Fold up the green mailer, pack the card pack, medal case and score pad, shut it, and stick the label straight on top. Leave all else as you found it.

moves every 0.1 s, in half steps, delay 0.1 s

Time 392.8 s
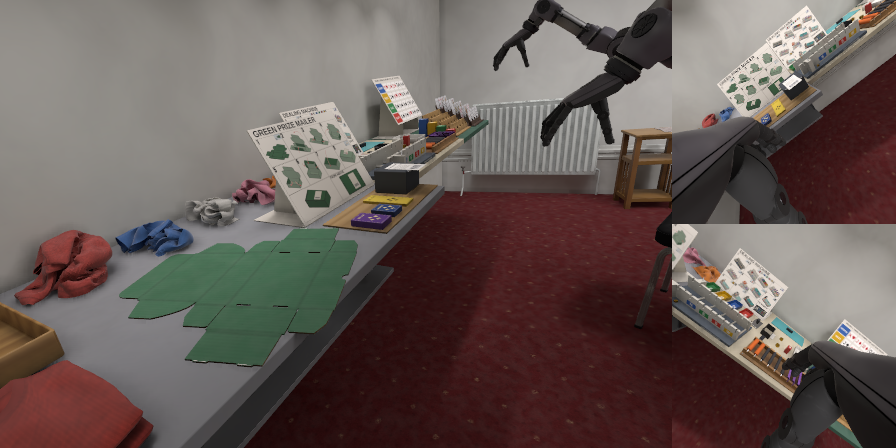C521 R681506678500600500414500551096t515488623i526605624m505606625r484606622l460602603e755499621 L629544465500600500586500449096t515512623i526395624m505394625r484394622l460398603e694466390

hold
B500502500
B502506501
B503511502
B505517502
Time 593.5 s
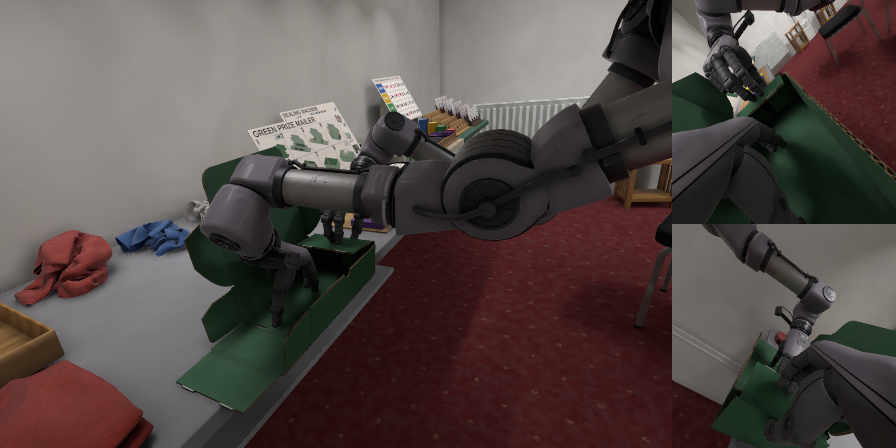C521 R495572424479594473442465426039t515517625i523571626m505572625r489540566l473537560e589564431 L472588396491599507456502410096t516511623i525399626m505393625r489460566l473462559e537529347

R503526497513500490500t503538488i499483495m500484494r500500497l500500497
R504524498514500487500t505545481i498478492m500478491r500500497
R504526500516500486500t505538483i498480493m500479492r500500497l500500497
R505530502519500483500t505539482i498477492m500478492r500500497l500500498
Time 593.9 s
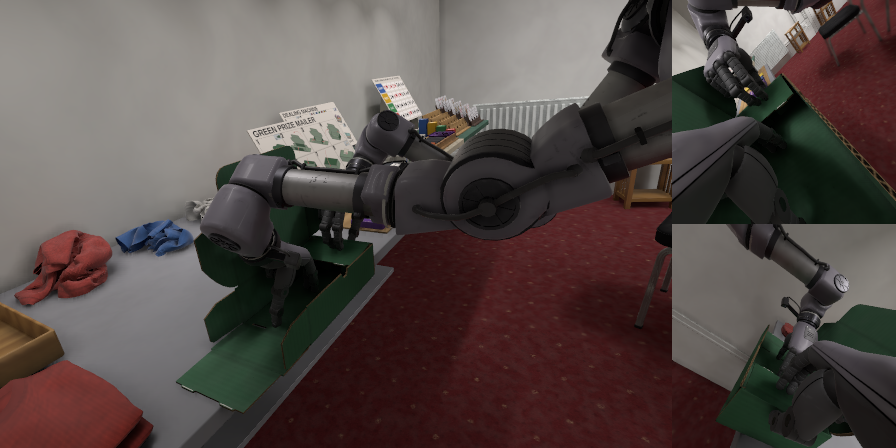C521 R495574424484597481440475424026t515528623i522568624m505570623r489540563l473537556e585563427 L472588396491599507456502410096t516511622i525399626m505393625r489460566l473462559e537528347

R507534501521500479500t504535485i498481494m500481494r500500497l500500498
R506532499521502479500t503530488i499485496m500484496r500500497l500500498
R502524495520502482500i499488497m500488497r500501497l500501498
R504526498520500482500t503522491i499489497m500489497l500501498 Lt501498501
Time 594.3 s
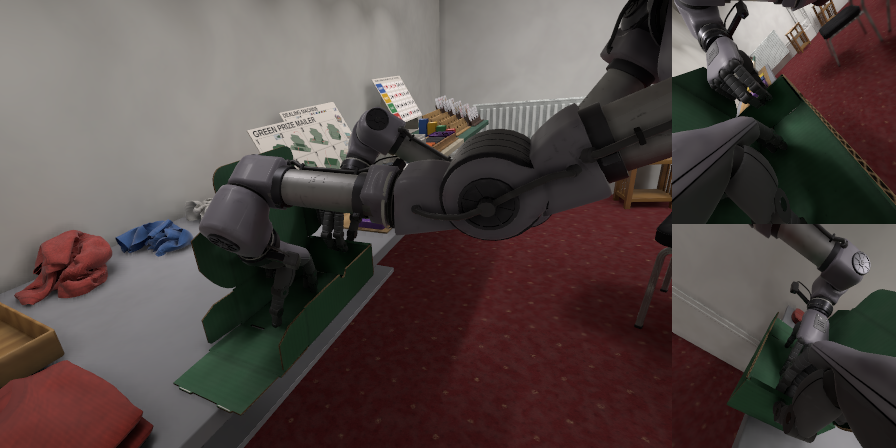C521 R496576425496600496438495422008t515537621i521558623m505562622r488541558l473538553e580560420 L471587396491599507457503410096t517510623i525401626m505393625r489460566l473462559e537528347

R504530500519500483500t502518494i499492498m500491498r500501498l500501498
R507530501512500488500t502513496i500496499m500494499r500501498
Rt501508498i500498500m500496500l500501499
R509530505504502494500t501505499i500501501m500498501r500501499l500501499 Lt500498500
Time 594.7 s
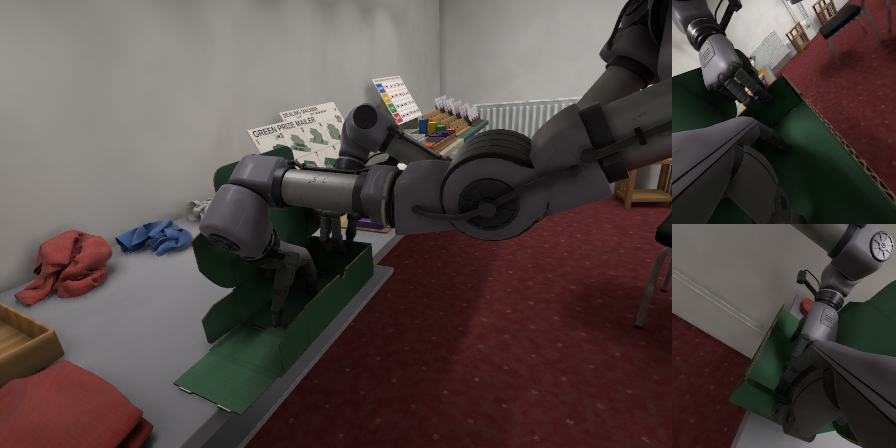C521 R495576424501600503438503421010t516535622i522559623m505562623r488542556l473539552e576557417 L471587396491599507457502410096t517510623i525401626m505393625r489460566l473462559e537529347

R511528504502502495500t500502500i500501501m500499501r500501499
R511522504t500500501i500501500m500499500l500501499
Lt500497501
Rt501499500r500500501
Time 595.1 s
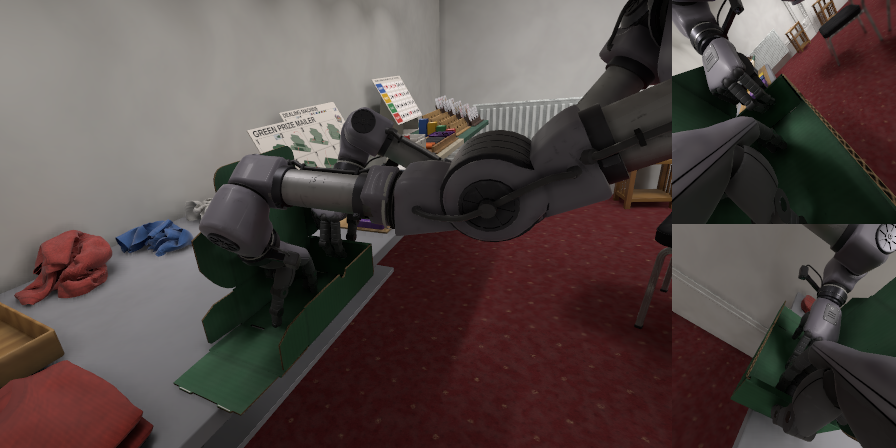C521 R495578424502600503438504422016t515533623i522562624m505565624r488543555l472540551e576558417 L471587396491599507457502410096t516510623i525401626m505393625r489460566l473462559e537529347

Rt501500500
Rt501503499i500497500m500496499 Lt499497501
Rt500506498i500496499m500494499
Rt501507498i500495499 Lt499498500
Rr500500499 Lt499499500
Rt501506498
Rt501505498i500496499 Lt499498501
hold
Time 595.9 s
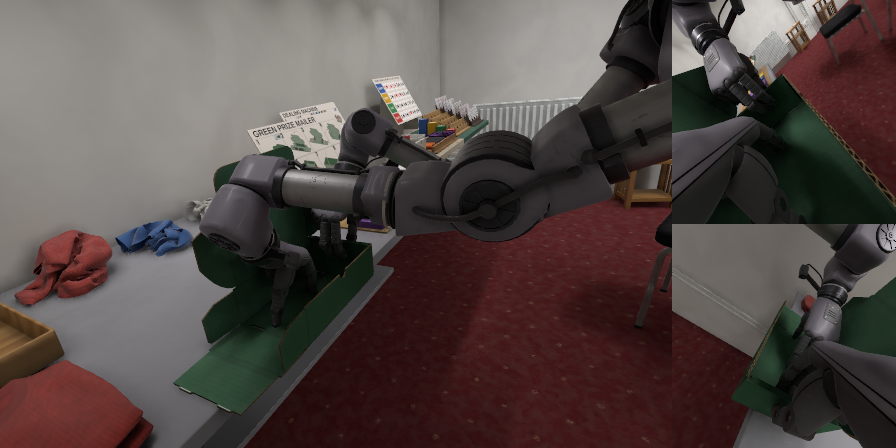C521 R495578424502600503438504422015t516534623i522562624m505566624r488543555l472540551e577558417 L471587396491599507457502410096t516510623i525401626m505393625r489460566l473462559e537529347

Rt500504499i500497499 Lt499498500
Ri500496499
Rt501505498
Rt501506498
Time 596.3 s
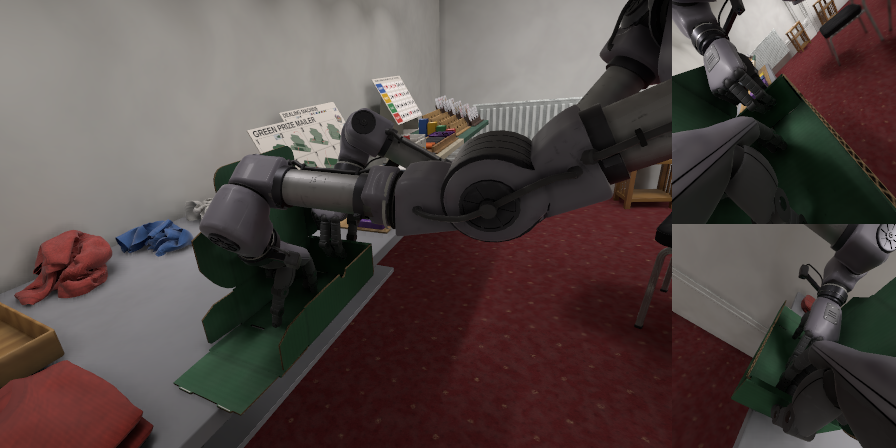C521 R495578424502600503438504422015t515534622i522562624m505565624r488543555l472540551e577558417 L471587396491599507457502410096t516509623i525400626m505393625r489460566l473462559e537529347

hold
Rm500494498 Lt498498500
Rt501509498i500494499m500492498
R506512504t503521492i499488496m500486495r500500501l500500501
R503512503501498497500t505534483i498481493m500480491
R502512504t505534482
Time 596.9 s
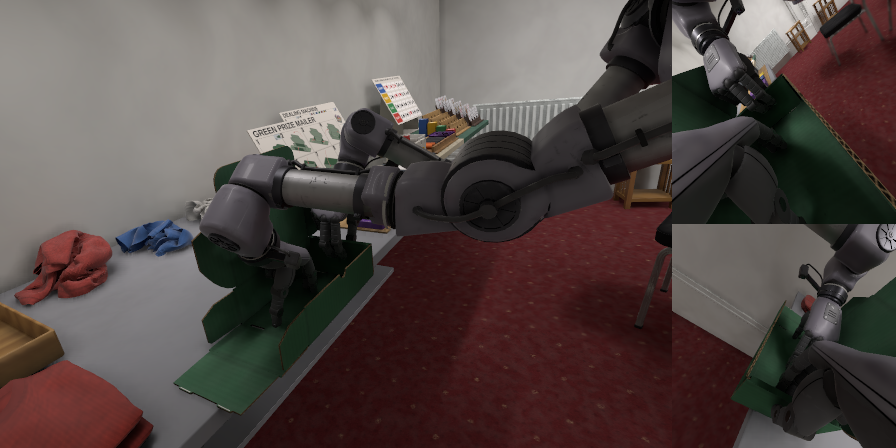C521 R495578424503600503439504421013t515534623i522560624m505564624r488543556l472540551e576557417 L471587396491599507457502410096t516509623i525400626m505393625r489460566l473462559e537529347

Rt505537480i498481492m500479490
Rl500500499
Rr500500499
R505512506495502504500
R506512508485502511500
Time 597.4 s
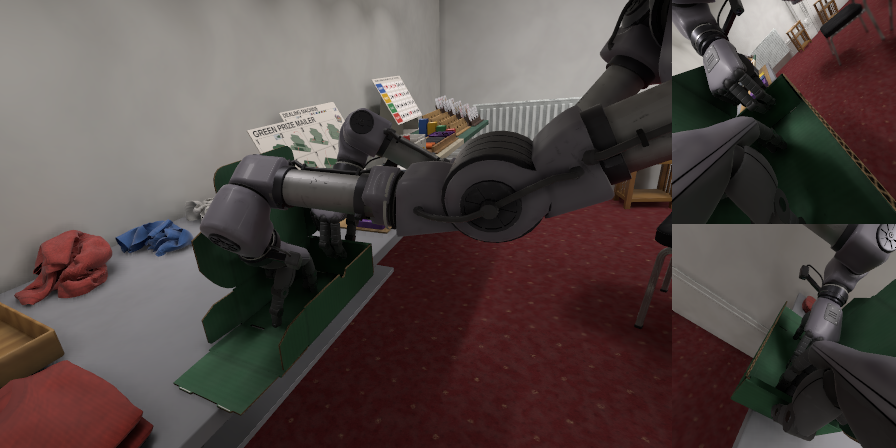C521 R495578424502600502439503421012t515534623i522560624m505564624r488543556l472540551e577558418 L471587396491599507458502410096t515510623i525401626m505393625r489460566l473462559e537529347

R509512509479502516500
R507512510476502520500
R507512510476502520500
R506512508475502518500t505533482i498479491m500478489
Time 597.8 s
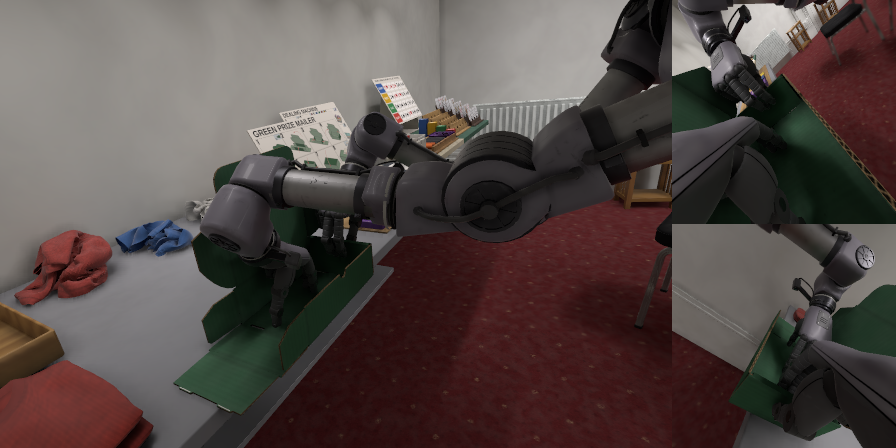C521 R496579425490599487440484422011t515537622i522561625m505564625r488543555l472540551e584562426 L471587396491599507458502409096t515510623i525401626m505393625r489460566l473462559e537529347

R506512508475500518500
R506510508476500520500
R505510506474502520500t505530485i498476490m500477488
R505510506475502518500
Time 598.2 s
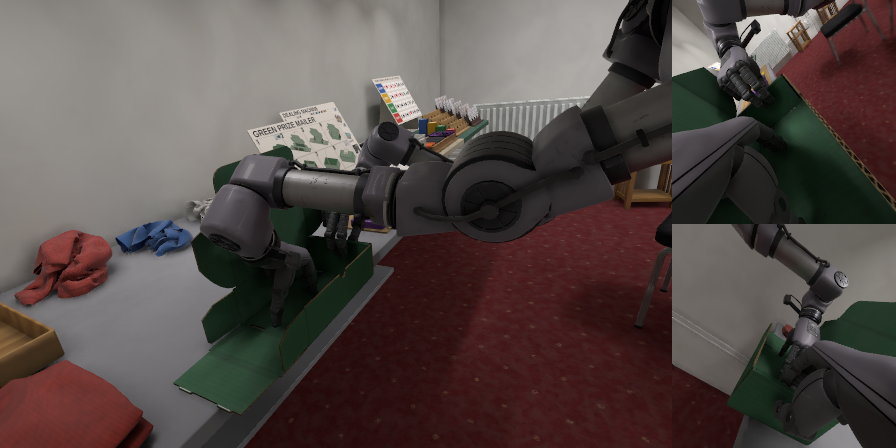C521 R496579426478593471444463426010t515539620i522563625m505565626r488543555l472540551e592565435 L471587396491599507458502409096t515510623i525401626m505393625r489460566l473462559e537529347

R503508503490502507500t505528486i498475489m500475486
R500506500508502494500
R498504496519502485500t505525488i498473488 Lt499498501
R498506496524502480500
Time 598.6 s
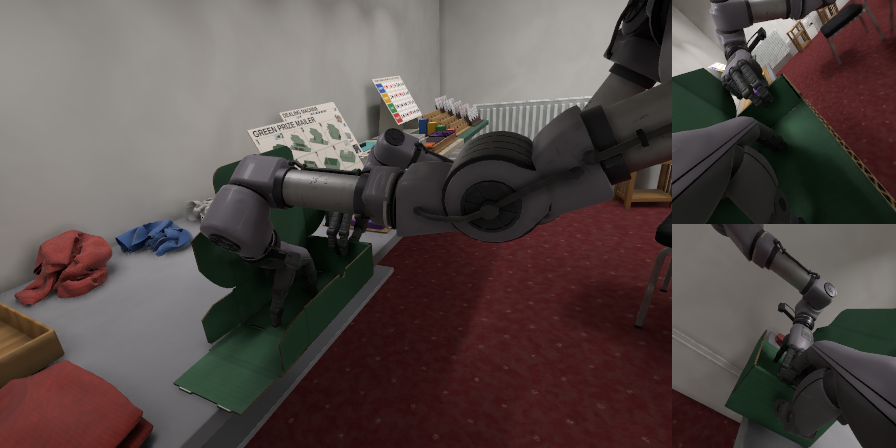C521 R496579426476592468444460427009t516540620i522564626m505566626r488543555l472540551e592565434 L471587396491599507458502409096t515510623i525401626m505393625r489460566l473462559e537529347

R498508496524502480500
R498510496524502480500t505528486i498475488
R499510498526502480500
R499512498526500480500t505530484i498477489m500477487
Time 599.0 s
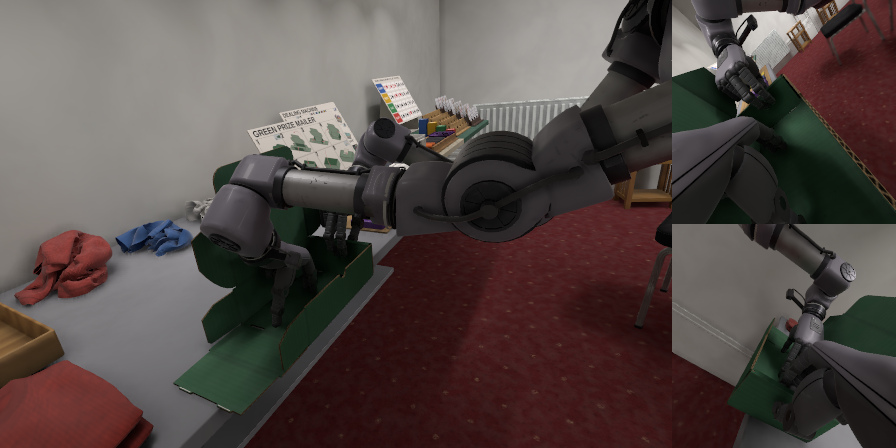C521 R495578425490599487440484422010t516537622i522561625m505563625r488543555l472540551e583562425 L471587396491599507458503410096t515510623i525401626m505393625r489460566l473462559e537529347

R502514499526500480500
R503514501526502480500t505533483i498479491m500479489
R503514503519502485500 Lt499498500
Rt505536481i498481492
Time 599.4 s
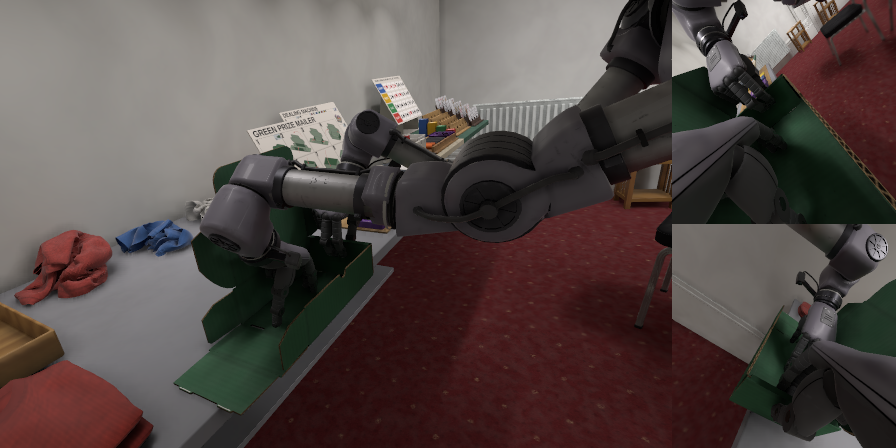C521 R495578424501600501439501421012t515534623i521559624m505562623r488543555l472540551e576558417 L471587396491599507458502410096t515509623i525401626m505393625r489460566l473462559e537529347

R508516507
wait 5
Rt506537480i499482492m500481491
Rt503524490i499489495m500488495
R507514506t500504499i500498499m500498499
Rt500499500i500501500m500501500
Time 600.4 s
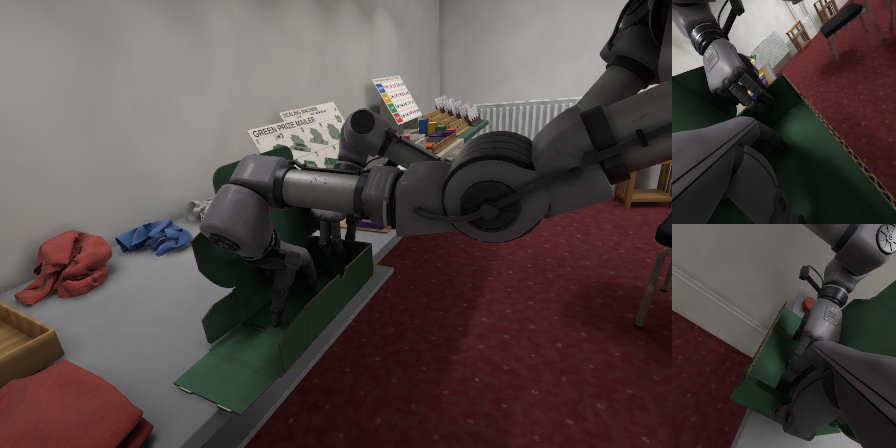C521 R495578425502600503439503421013t515533623i522559624m505563623r488543555l472540551e576557417 L471587396491599507457502410096t515509623i525400626m505393625r489460566l473462559e537529347

hold
R506512504t500499500
R505510502t500499500i500499500m500501500
R505508502t500497500i500502500m500503500
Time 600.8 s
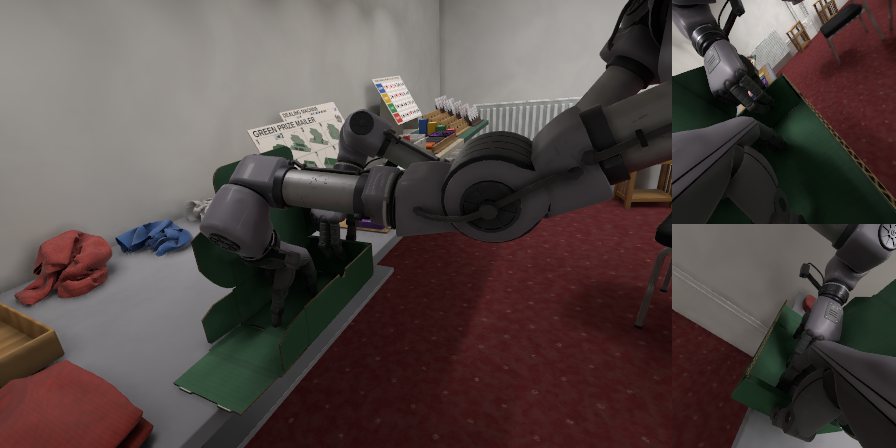C521 R495579425503600504439504421016t515531623i522561624m505564623r488543555l472540551e576557417 L471587396491599507457502410096t515509623i525401626m505393625r489460566l473462559e537529347

Rt500496500 Lt500498501
Rt500498500i500502500
hold
Lt499498500
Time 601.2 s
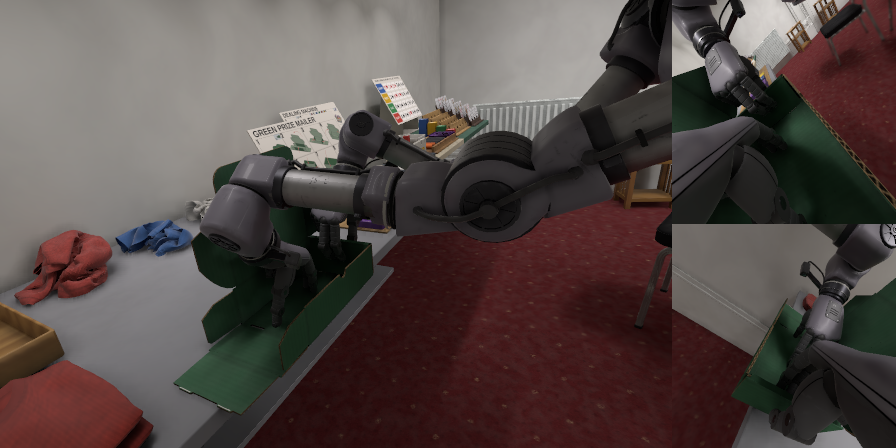C521 R495579425503600504439505421022t515529623i522565624m505567623r488543555l472540551e576557417 L471587396491599507457503410096t516510623i525401626m505393625r489460566l473462559e537529347

Rt500499500i500504501m500504502r500499502l500499502
Rt500501501m500500502r500497511l501497509
Rt500502501i500502501m500503502
hold
Rt500504500
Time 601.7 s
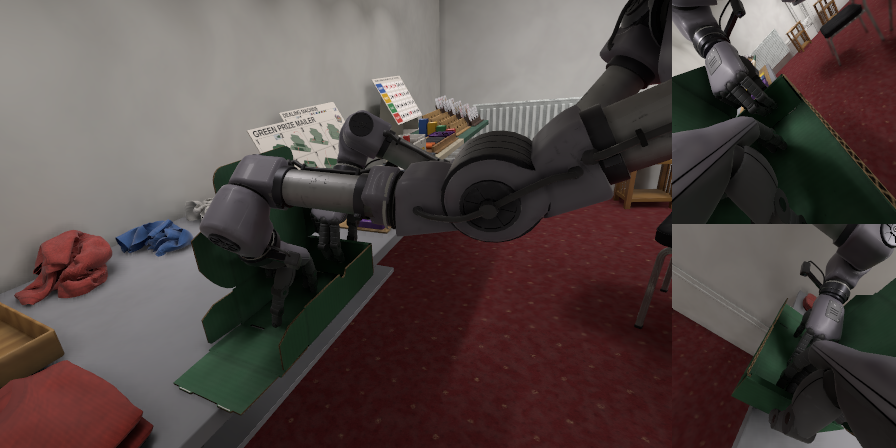C521 R495579425503600504439505421025t515530624i522568626m505571625r489540566l473537559e576557417 L471587396491599507457503410096t516510623i525401626m505393625r489460566l473462559e537529347

Rt500504500
hold
Rt500503500
Rt500503500
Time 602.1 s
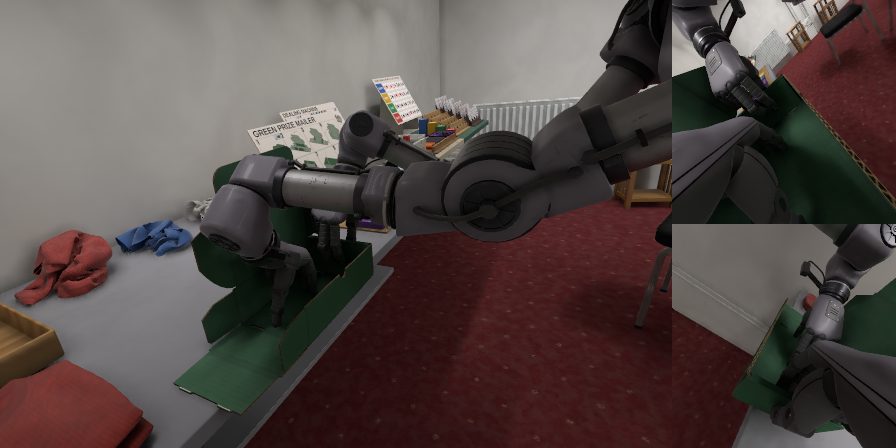C521 R495579425503600504439505421021t515534624i522569626m505571625r489540566l473537559e576557417 L471587396491599507457503410096t516510623i525401626m505393625r489460566l473462559e537529347

Rt501507498i500494499m500495499r500500499
Rt502523490i499485496m500487495r500500497l500501498
Rt505537480i498478492m500480492l500500497
Rt506539477i498478491m500481491r500500497
Rm500480491r500500497l500500498
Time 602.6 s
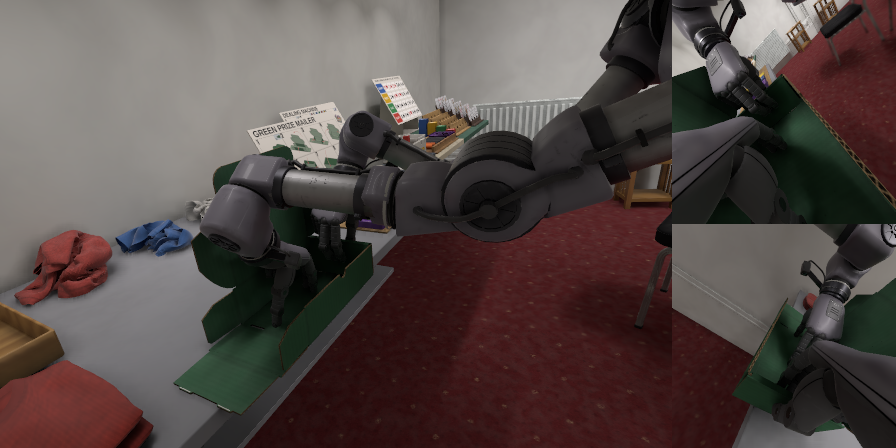C521 R495580425503600504439505421014t515537623i522565625m505568625r489540564l473538557e576557417 L471587396491599507457503410096t515510623i525401626m505393625r489460566l473462559e537529347

Rr500500497l500500498
Rr500500497l500500498
Rr500501497l500500498
hold
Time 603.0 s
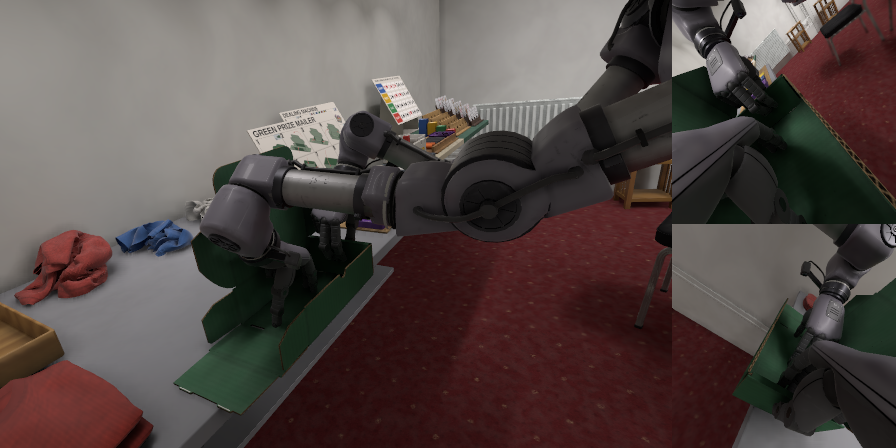C521 R495580425503600504439505421014t514537623i522564625m505568625r489540559l473537555e576557417 L471587396491599507457503410096t515510623i525401626m505393625r489460566l473462559e537529346

Rr500501498l500501498
R504502498494500505500
R505502502482500513500r500501498l500501498
R506502504475502518500
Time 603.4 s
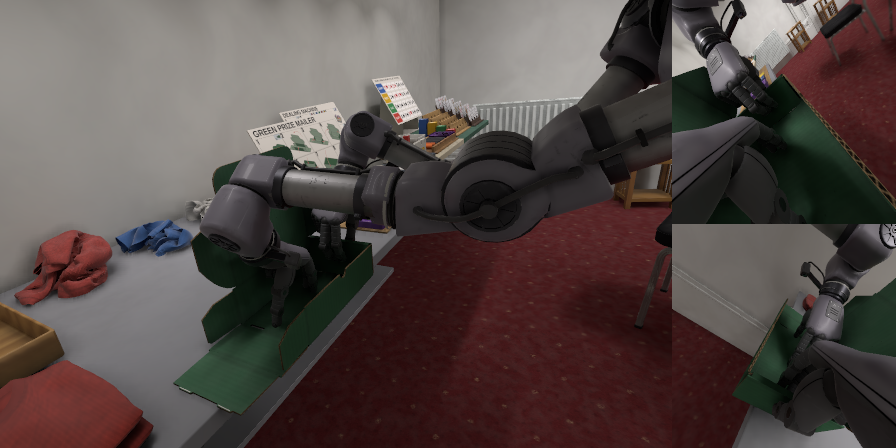C521 R495580425500600500439500421013t514538623i522564625m505567624r488541557l473538553e579559420 L471587396491599507457503410096t515510623i525401626m505393625r489460566l473462559e537529346

R506502504472502521500
R506502504470500522500i498478491r500501499l500501499
R506500504470500522500
R506500504470500522500t507534480i498477491m500480491l500501499
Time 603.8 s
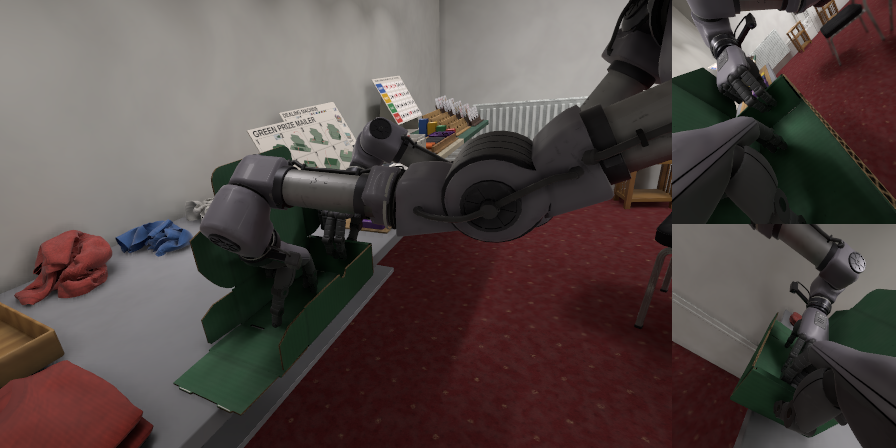C521 R496580426486597481440476423011t514540622i522565625m505568625r488542556l472539551e588564430 L471587396491599507457503410096t515510623i525401626m505393625r489460566l473462559e537529346

R505500502471500524500
R505500502471500524500
R505500502469500523500
R503498501483500512500t507533481i498481492m500484492
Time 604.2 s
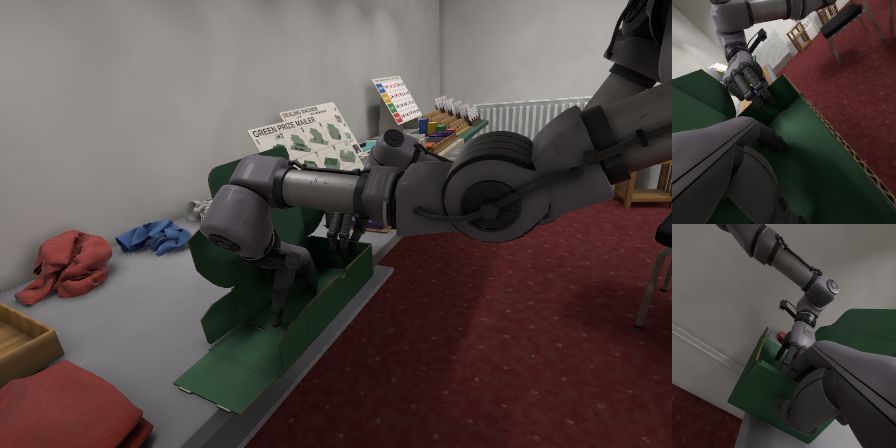C521 R496580426471588462446453430003t514543621i522560624m505563624r488543556l472540551e597566439 L471587396491599507457503410096t515510623i525401626m505393625r489460566l473462559e537529346

R499496498506500495500
R498494495519500485500
R497496493525502482500m500482490
R497496493528502479500 Lt500498500
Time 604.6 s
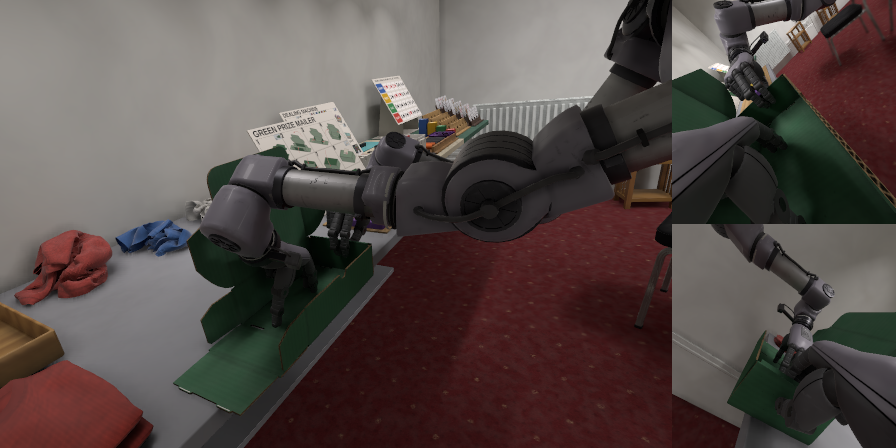C521 R496580426475591467444459428004t514543621i522560625m505563624r488543556l472540551e593565435 L471587396491599507457503410096t515510623i525401626m505393625r489460566l473462559e537529346

R496498491530500478500
R495498494530500478500 Lt500497501
R497500493527500477500
R497502493529500476500m500484492 Lt501497501
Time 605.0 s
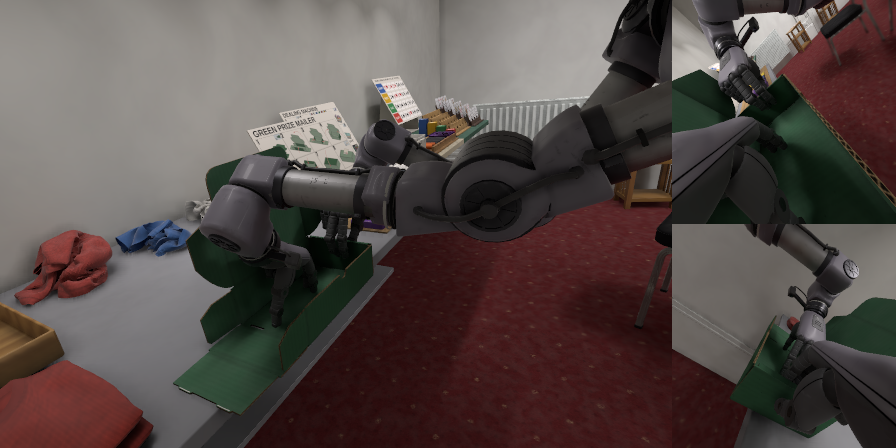C521 R496580426490599487440483422003t514542622i522559624m505562623r488543556l472540551e583562425 L472587396491599507457503410096t515510623i525402626m505393625r489460566l473462559e537529346

R497502493530500478500
R498502495523502483500
R501504497511502491500t508536479m500486494
Lt500498500
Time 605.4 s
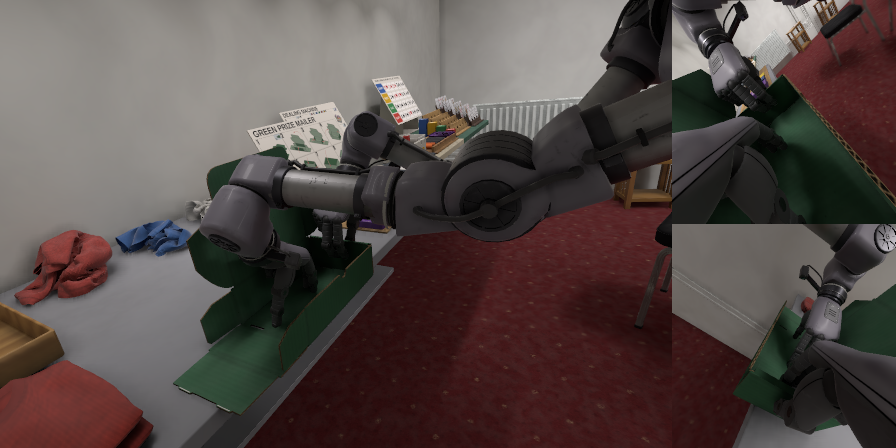C521 R496580426502600503439503421004t514540623i521558624m505560622r488543556l472540551e577558417 L471587396491599507457503410096t515510623i525402626m505393625r489460566l473462559e537529346

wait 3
Rt508537477i499484492m500487494
hold
hold
R502510499
R502516499t507531483i499487495m500491496l500501500
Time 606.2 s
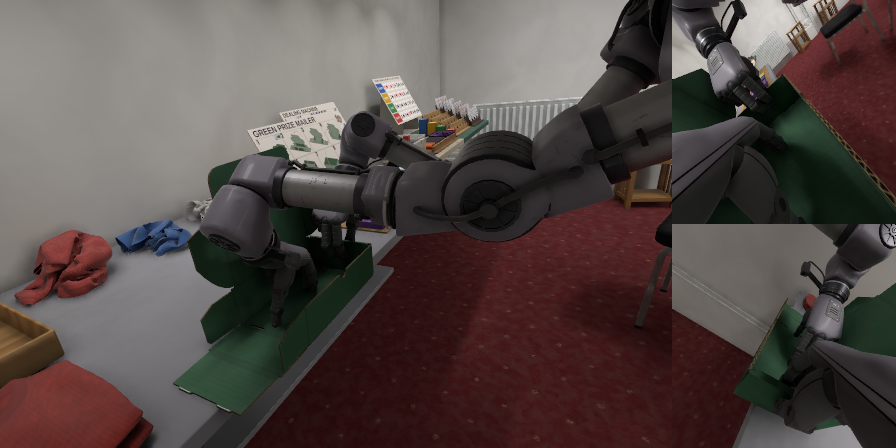C521 R496580426502600504439504421003t515540623i521558623m505560622r488543556l472540551e577558417 L471587396491599507457503410096t515510623i525401626m505393625r489460566l473462559e537529346

R504522498t505524489i499491497m500495498 Lt501498501
R504526498t504519492i500494498m500498500
R504532498t502516494i500495499m500497500
R504536498t501513495i500496499m500498500
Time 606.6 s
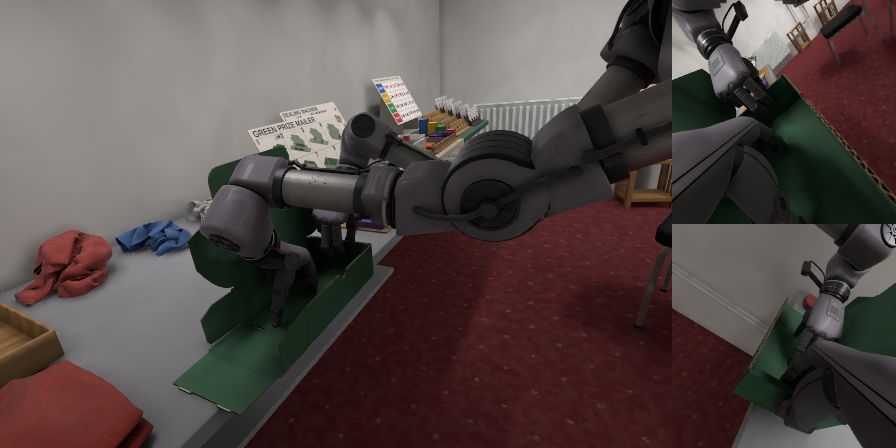C521 R495581426502600504439504421005t515539623i521558624m505561623r488543555l472541551e577558417 L471587396491599508457503410096t516511623i525402626m505393625r489460566l473462559e537529346

R505530498t501512496i500497500m500498500
Rt501511496m500499500
R508526499t501511496i500499499m500500501
Rt501510496i500499499
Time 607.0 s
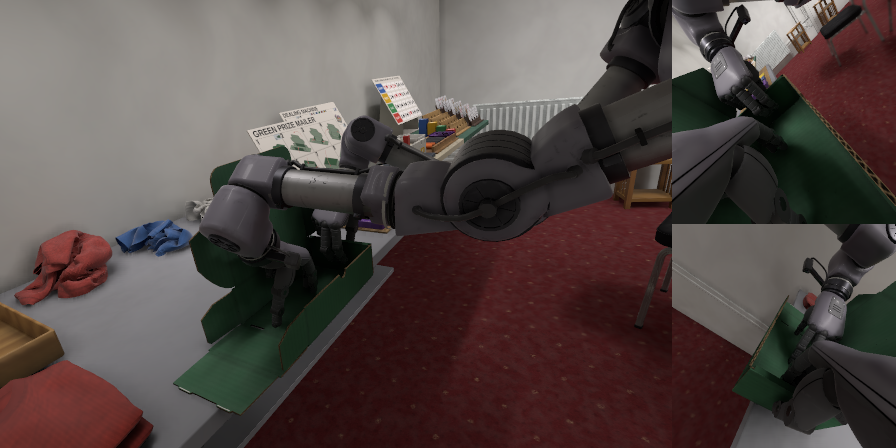C521 R495582426501600505439504421006t515538623i521558624m505561624r488543554l472541551e577558417 L471587396491599507457503410096t516510623i525402626m505393625r489460566l473462559e537529346

Rt501510497
Ri500499500m500500499
Rt501510497
Rm500501500 Lt500497500
Rt501509497
Rt501506498
R510522498t500501500i500499500r500500501
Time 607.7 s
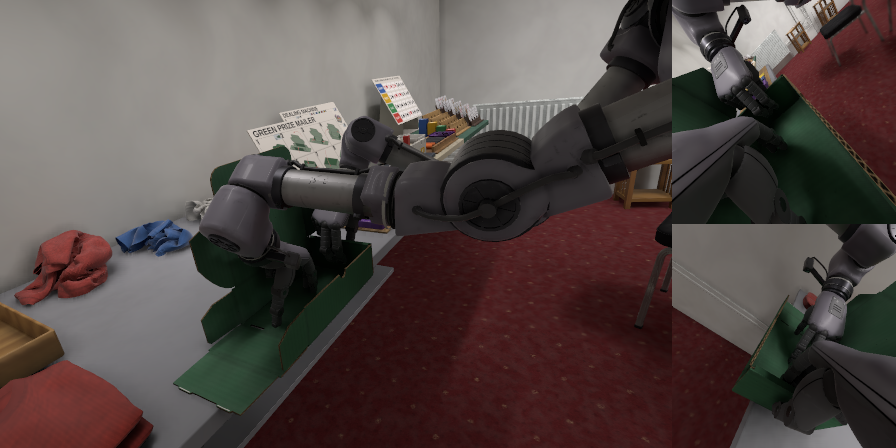C521 R495582426500600505439504421008t515537624i521558624m505562624r488543554l472541551e578558417 L471587396491599507457503410096t516510623i525401626m505393625r489460566l473462559e537529346

R510520498t500499500i500501500m500500499
R510518498
R511516500i500502500m500501500
Ri500501500m500500501
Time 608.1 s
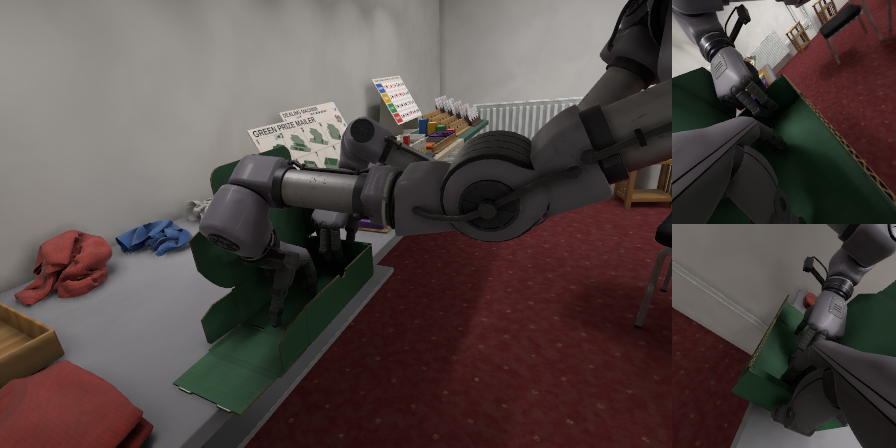C521 R494582425501600504439504421010t515535624i522559624m505561623r488543554l472541551e577558417 L471587396491599507457502410096t516510623i525401626m505393625r489460566l473462559e537529347

Ri500499500m500499500r500500501
Ri500499500m500498500
Rm500497499
Rm500498500
Rt501502499 Lt499498501
Rt501503499
hold
Lt499498500
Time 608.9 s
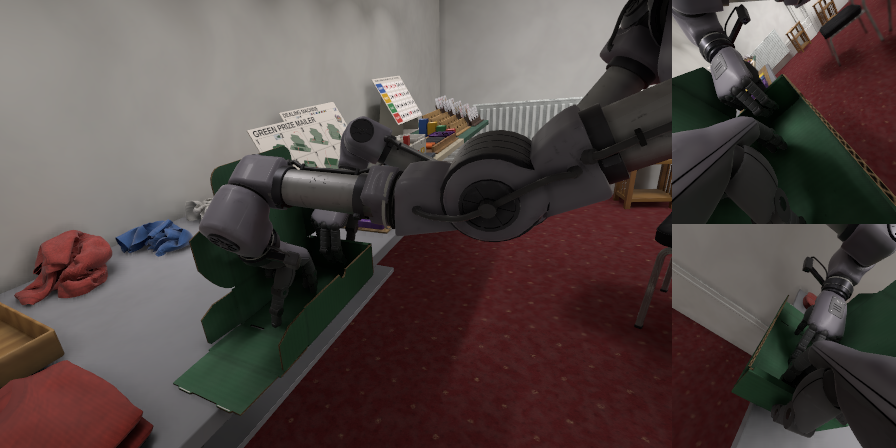C521 R494582425501600504439504421009t515535624i522559624m505559623r488543554l472541551e577558417 L471587396491599507457503410096t516510623i525401626m505393625r489460566l473462559e537529347

hold
Rt501504499
hold
hold
hold
Rt501504499
hold
Rt501505499
hold
hold
hold
Rr500500502
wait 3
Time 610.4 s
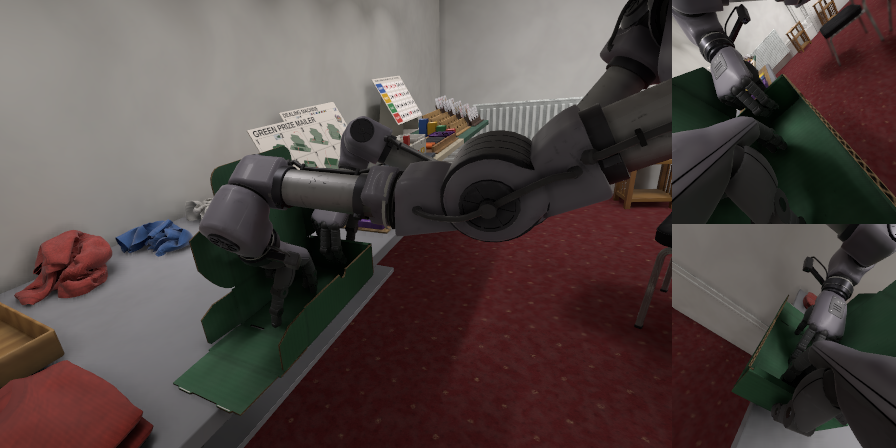C521 R495582425501600504439504421008t515536623i522559624m505560623r488543554l472541551e577558417 L471587396491599507457503410096t515510623i525401626m505393625r489460566l473462559e537529346

Rt501505498
Rr500499501
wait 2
Rm500499499
R511512500t501503499i500502500m500502500
R511508500t501497499i501506500m500506500r500499503l500499502
R511502500t501490500i501511501m500511501r500498506l500499504
R509496500t501487500i501510501m500510501r500498511l500499504
R509482500t500489501i501507501m500506501r500499510l500499505
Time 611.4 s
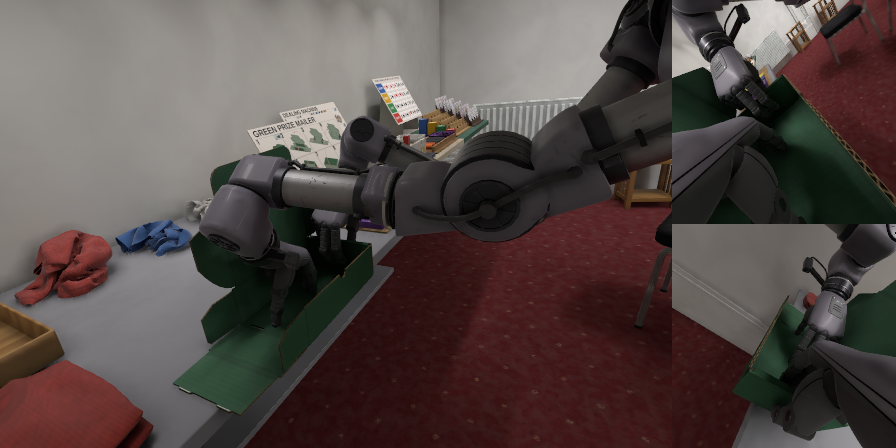C521 R495581425502600504439504421022t516530623i522567624m505567624r488541558l472540553e577558417 L471587396491599507457503410096t515510623i525401626m505393625r489460566l473462559e537529347

R512460497m500502501r500500509l500499504
R516442493t499498501m500501501r500500502l500499504
R522434490l500499502
R529442507497502499500
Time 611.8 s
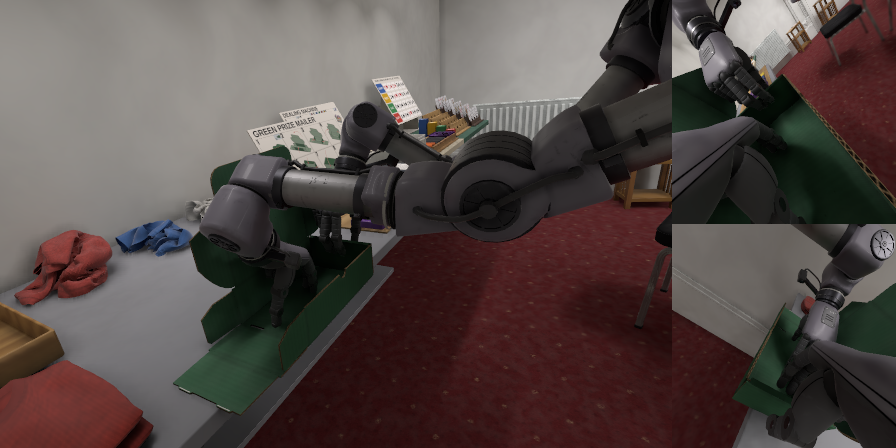C521 R497572424503600504438505421035t515521624i523571625m505572625r489540567l473538559e575556416 L471587396491599507457503410096t515510623i525401626m505393625r489460566l473462559e537529346

R537464545495508502500l500499501
R543484577492514506500
R547492591491516509500
R547492591489516509500
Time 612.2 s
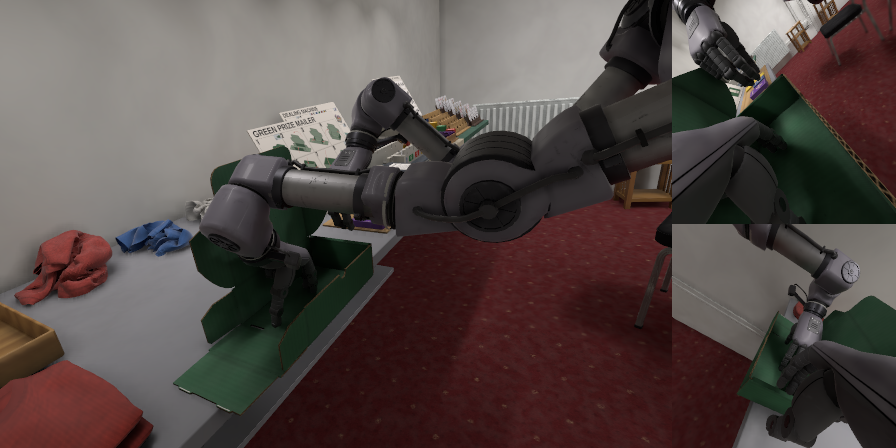C521 R504564435499600500433499426035t515522624i523571625m505572625r489540566l473537560e583560432 L471587396491599507457503410096t515510623i525401626m505393625r489460566l473462559e537529346

R546492589489516509500
R542496589489516509500
R533504584489514509500
R518514584488514512500
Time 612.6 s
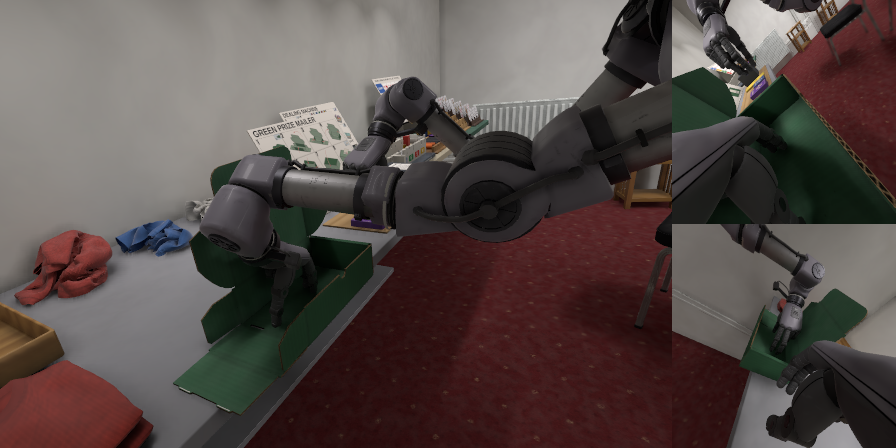C521 R512563453492599493425489434035t515522624i523571625m505572625r489540566l473537560e601559459 L471587396491599507457503410096t515510623i525401626m505393625r489460566l473462559e537529346

R495530581487514515500
R486534566490512513500
R491522535494508507500
hold
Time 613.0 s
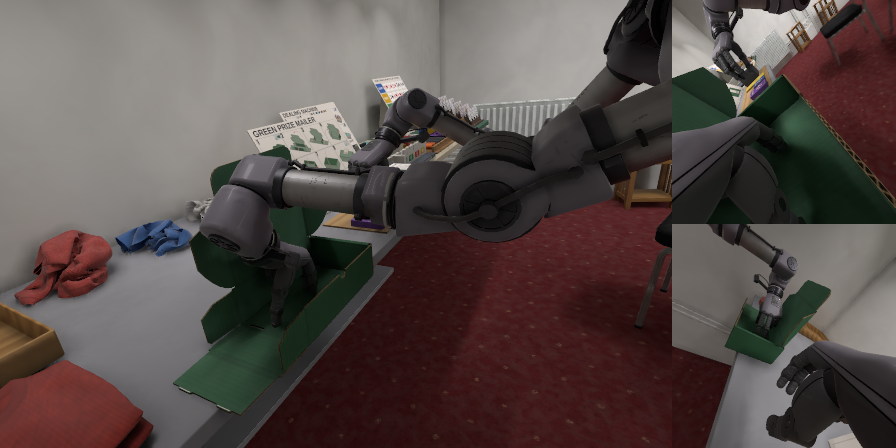C521 R510567468482597486421477443035t515522624i523571625m505572625r489540566l473537560e609554469 L471587396491599507457503410096t515510623i525401626m505393625r489460566l473462559e537529346

R502504499
hold
Rt505504500i500505500m500496500r500496497l500498496
Rt515520499i502519501m500489500r500498493l500499495 Lt500498501
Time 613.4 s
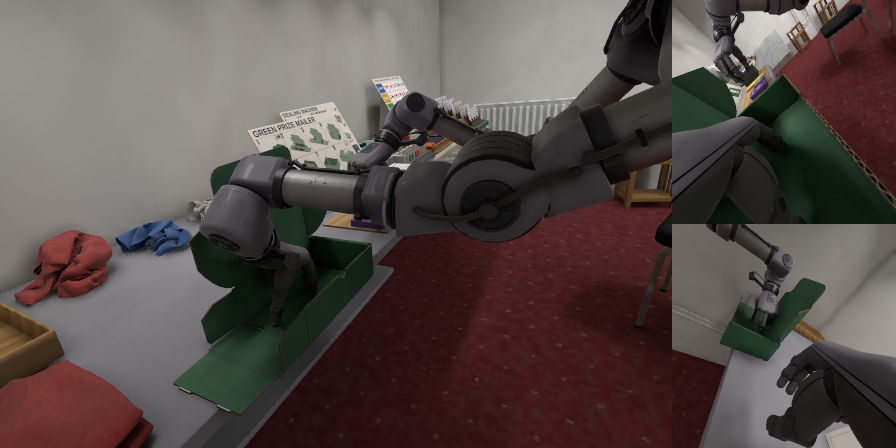C521 R510568468482597486421477443033t518524624i523574625m505570625r489538565l473536558e609555469 L471587396491599507457503410096t515510623i525401626m505393625r489460566l473462559e537529346

Rt515532491i501515501m500483493r500498493
Rt510540479i502519499m500483492l500500498
Rt504538474i502519497m500484491 Lt500498500
Rt501530473i502519496m500485490
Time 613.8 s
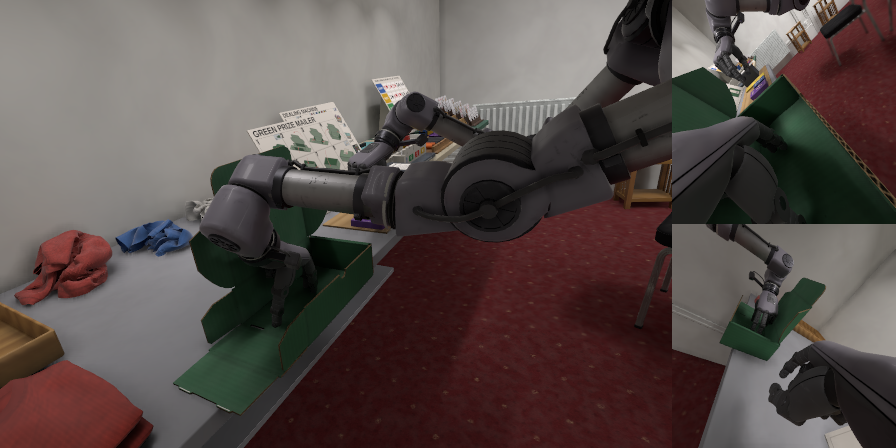C521 R510568468482597486421477443000t531565607i525597625m505551617r489537559l473536555e609555469 L471587396491599507457503410096t515510623i525402626m505393625r489460566l473462559e537529346

Ri502519494m500486489
Ri502518493m500487488
Ri502517491m500489487
Ri502515491m500490487
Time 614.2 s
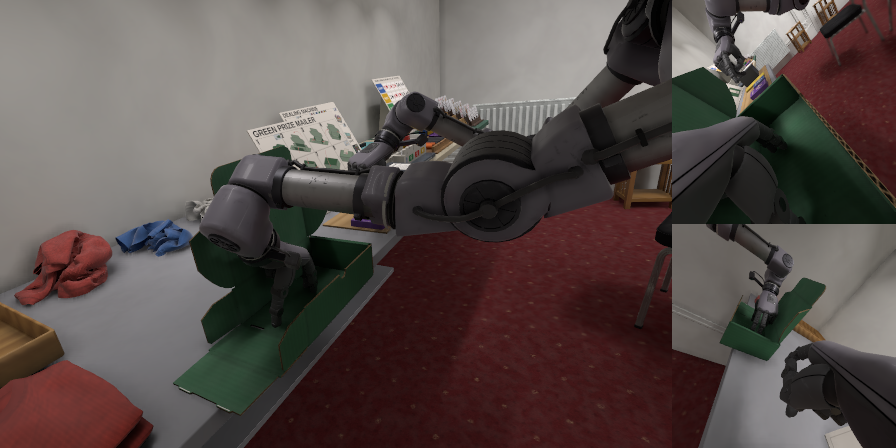C521 R510568468482597486421477443000t531582590i528621617m505533602r489537559l473536555e609555469 L471587396491599507457503410096t515510623i525401626m505393625r489460566l473462559e537529346

Ri501512491m500493487
Ri501512490m500496490
Ri501510490m500499492
Ri501511489m500500494
